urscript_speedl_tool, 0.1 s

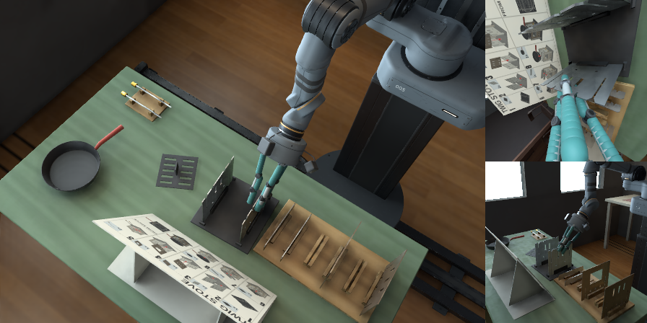R 72 1060 472, -35 72 -59, -12 59 80, 22. Base. Camera 1960, 3 87 49, 100 -3 0

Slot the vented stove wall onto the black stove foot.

speedl(in_tool([0.009, -0.029, -0.041, 0.00, 0.00, 0.00]), a=5)
rq_move(191)
set_base([0.000, 0.000, 0.00])
